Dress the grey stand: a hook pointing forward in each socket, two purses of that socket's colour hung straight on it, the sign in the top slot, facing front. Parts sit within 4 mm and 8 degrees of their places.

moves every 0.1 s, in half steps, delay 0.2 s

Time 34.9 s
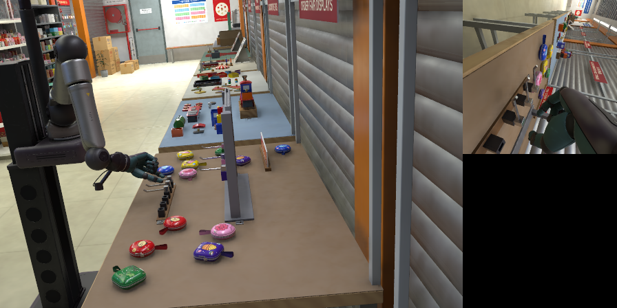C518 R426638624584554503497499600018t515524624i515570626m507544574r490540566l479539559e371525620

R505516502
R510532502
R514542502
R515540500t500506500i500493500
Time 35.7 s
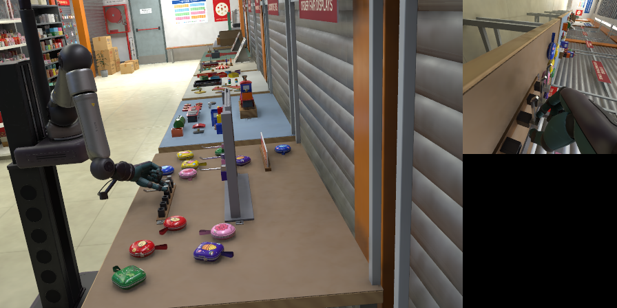C518 R429646624584554502497500600010t515529625i515564626m507544574r490540566l479539559e375531617

Rt500505500i501493500
Rt500503499i501495498
Rt500508497i501490496m500500498r500500498l500500499
R500494500t501512496i502486495m500500497r500500497l500500497
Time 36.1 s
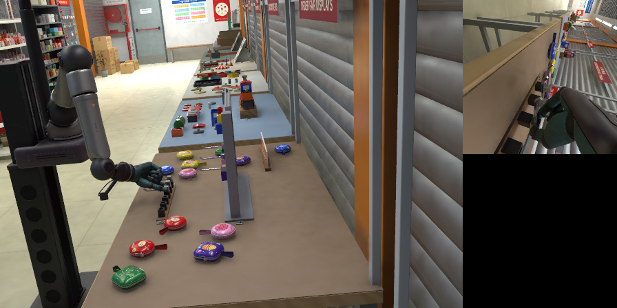C518 R429647624584554502497500600005t515532625i516559627m507544574r490540566l479539559e375532616

R499474502t501513496i502486495m500500497l501500497
R500452500m500500497r500500497
R512432492m500500497r500500497l501501498
R528422482m500500497l500500498
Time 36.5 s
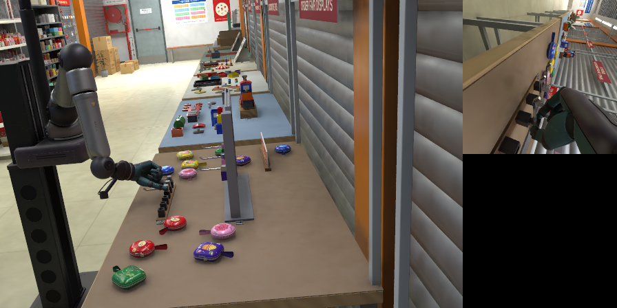C518 R429644624584554502497500600004t515532624i516558626m507544571r490540563l479539557e375531617

R553412464m500500497r500500497l500500498e487458534
R574408451501500503500t501513496m500500497l500500498e493468532
R587402440m500500497r500501497l500501498e501478527
R593400438501500503500e507486523
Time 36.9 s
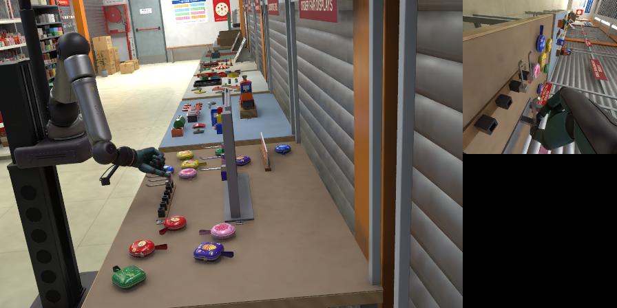C518 R435631619584555502497500600004t515532624i516558626m507544567r490540560l479540554e372523623

R591394437501502503500m500500497l500501498
R590392439501500503500r499501498
R587390440501500503500
R585388441
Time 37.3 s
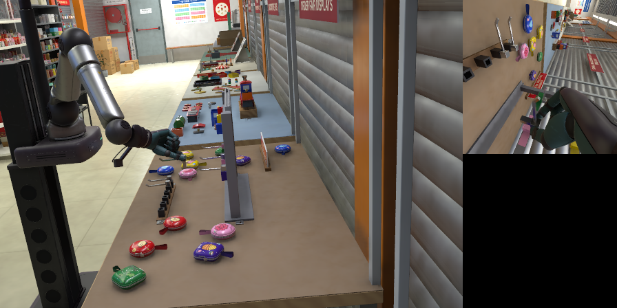C518 R452613608582557503497499600004t515532624i516558626m507544564r490541558l479541552e373520628

R582386442501500503500m500501499r500502499l500501499
R579384445501500503500
R576388450
R571398457499502502500
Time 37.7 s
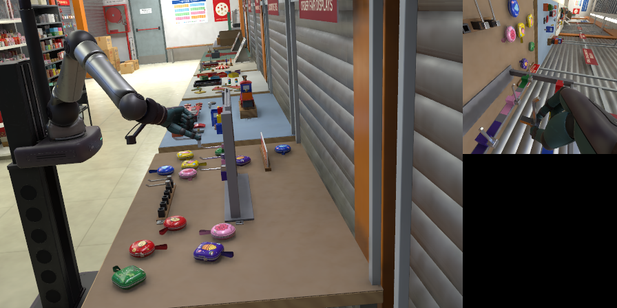C518 R467594597581558504497498600004t515532624i516558626m507545563r490542556l478542551e377522628

R563420466499502502500
R553444478
R535470489
hold
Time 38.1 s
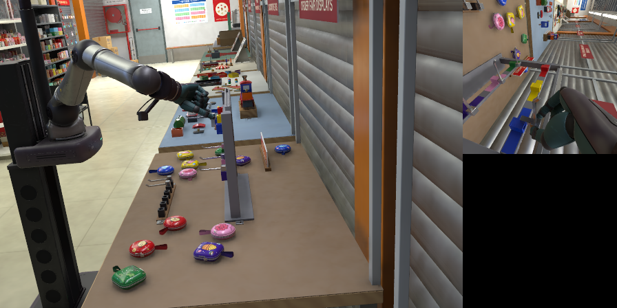C518 R480577590580560504497498600005t515532624i516558626m507545562r490543556l478542551e383529625

hold
hold
hold
R497498503499500497500
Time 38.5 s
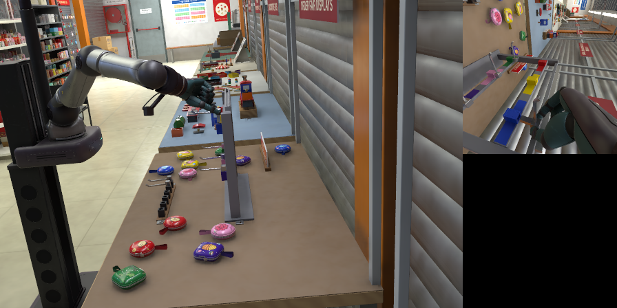C518 R483575589580560503497498600005t515532624i516558626m507545562r490543556l478542551e386534623

R496500505498500495500
R494500504497498492500
R494502504496498494500
R497504503
R498508504
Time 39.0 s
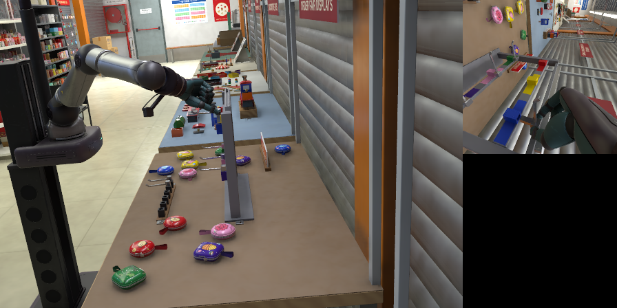C518 R483575589581558503497499600005t515532624i516558626m507545562r490543556l478542551e385533624

R498510504
R497512501
R497512501
R497512501
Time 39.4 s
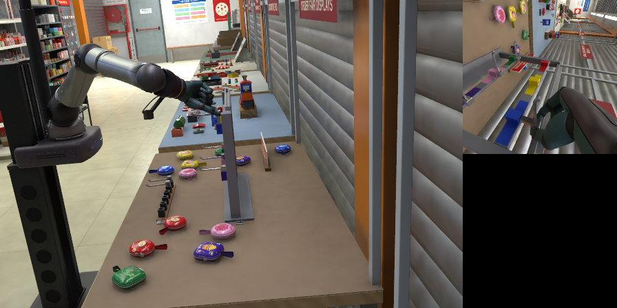C518 R483577589582557503496500600005t515532624i516558626m507545562r490543556l478542551e385532624

R497512503
R497512503
R499512502
R499512502
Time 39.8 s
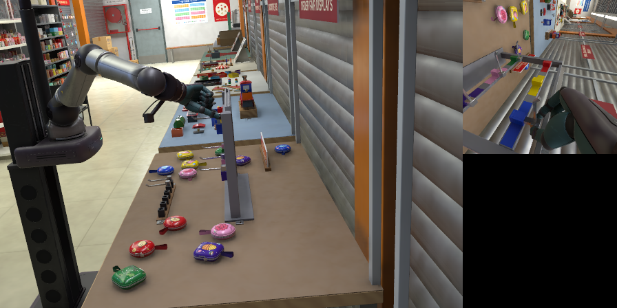C518 R483579589582557503496500600005t515532624i516558626m507545562r490543556l478542551e385533624

R499512502t501511497i502489496
R497508503t500505499i501495499e494502493
Rt500499500i500501500e494500493
Rt500497500i499503500
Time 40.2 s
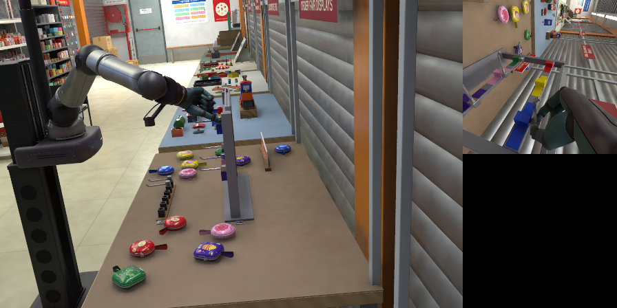C518 R483582589582557503496500600005t515532624i516558626m507545562r490543556l478542551e385533623

Rt500495500i499504500
Rt500493500i499509499m500499504r500499504l500498503
Rt500496500i500507500
Rt500499500m499499508r500498507l501498506
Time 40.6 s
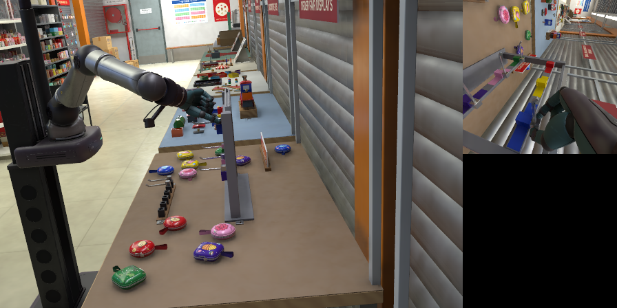C518 R483582589582557503496500600009t515529624i515561626m507545562r490543556l478542551e384533623

Ri500501500m499500505
Rt500501500m500501504r500500504
Rm500500502r500500502l500500502
Rm500500502r500500502l500500502
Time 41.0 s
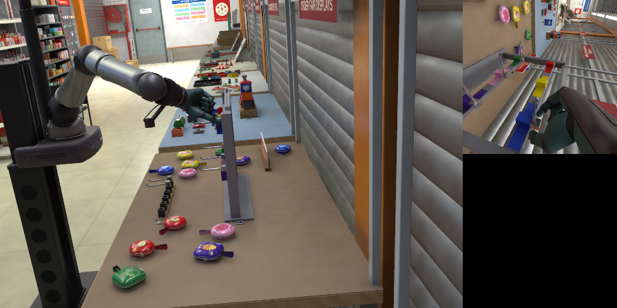C518 R483582589582557503496500600016t515525625i515568626m506544570r490541562l479539556e384533623

Rm500500502
Rm500500502
Rm500500502r500499501l500500501
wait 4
R477482503t500498500i500501500
R455470509
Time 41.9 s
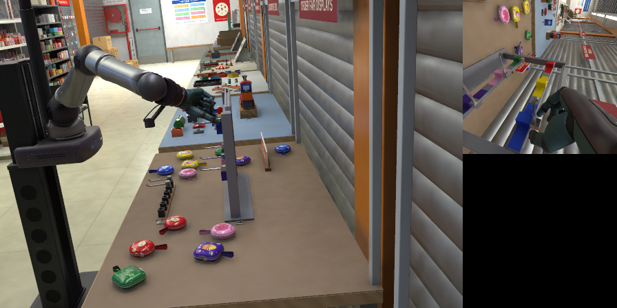C518 R483582589582557503496500600015t515526624i515568626m506544574r490540566l478539560e384533623

R440474537i500501500
R434494571
R431530594501500498500
R423562597
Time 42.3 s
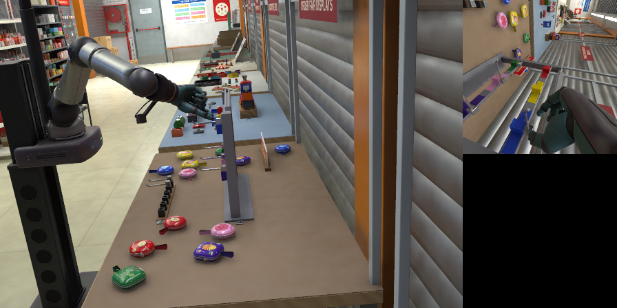C518 R476579592582557503497500600018t515524625i515569626m506544574r490540566l478539560e381527625

R417586590
R413594584
R412598577498500499500
R409602574
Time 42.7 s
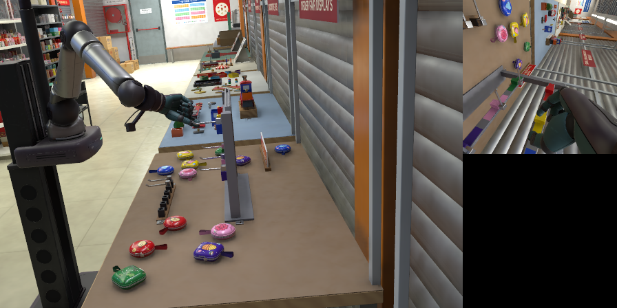C518 R463590609583556502497500600018t515524625i515569626m506544574r490540566l478539560e373514635

R409604569
R408606567e491506481
R410606561503498499500e496516470
R411608559
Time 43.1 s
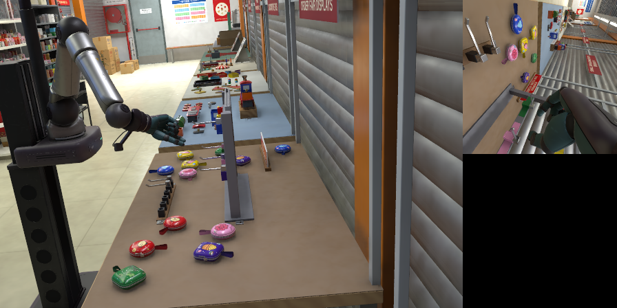C518 R447608621583555502497501600018t515524625i515569626m506544574r490540566l478539560e369511637

R418604554503500499500
R426598549
R444584539
R459568528
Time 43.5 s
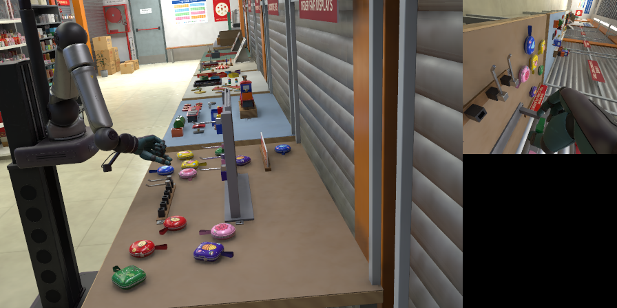C518 R432627632584554502497500600018t515524625i515569626m506544574r490540566l478539560e369515631

R478542515
hold
hold
hold
